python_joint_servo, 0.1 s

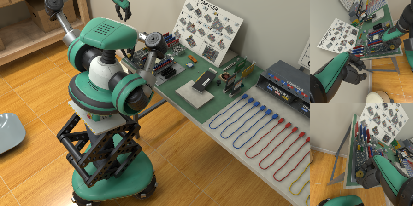R joints 130 -21 -93 89 85 -104 131, 358 201 886, 0 -1 -100, 92 -40 0, 10, tips 15 30 124, 16 64 126, 7 45 63, -10 42 56, -22 42 51. L joints 28 126 -7 100 158 -70 -63, 455 365 1024, 1 0 -100, -49 87 0, 13, tips 15 -33 125, 24 -61 126, 7 -61 126, -10 -41 66, -21 -39 59. Torso joints 129. Base. Camera -416 -951 1964, 44 51 -74, 76 -65 -1
right.servo_j([2.266, -0.373, -1.625, 1.561, 1.479, -1.817, 2.280])
right.gripper.move(0.010)
right.move_thumb(0.015, 0.030, 0.124)
right.move_index(0.016, 0.064, 0.126)
right.move_middle(0.007, 0.045, 0.063)
right.move_ring(-0.010, 0.042, 0.056)
right.move_little(-0.022, 0.042, 0.051)
left.servo_j([0.490, 2.197, -0.123, 1.740, 2.756, -1.230, -1.095])
left.gripper.move(0.013)
left.move_thumb(0.015, -0.033, 0.125)
left.move_index(0.024, -0.061, 0.126)
left.move_middle(0.007, -0.061, 0.126)
left.move_ring(-0.010, -0.041, 0.066)
left.move_little(-0.021, -0.039, 0.059)
torso.move(0.129)
base.move(0.000, 0.000, 0.000)

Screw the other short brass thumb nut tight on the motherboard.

right.servo_j([2.275, -0.297, -1.602, 1.670, 1.409, -1.732, 2.112])
right.gripper.move(0.011)
right.move_thumb(0.015, 0.029, 0.124)
right.move_index(0.015, 0.067, 0.126)
right.move_ring(-0.010, 0.041, 0.056)
right.move_little(-0.022, 0.042, 0.050)
left.gripper.move(0.014)
left.move_thumb(0.015, -0.032, 0.125)
left.move_middle(0.007, -0.060, 0.126)
left.move_little(-0.021, -0.040, 0.059)
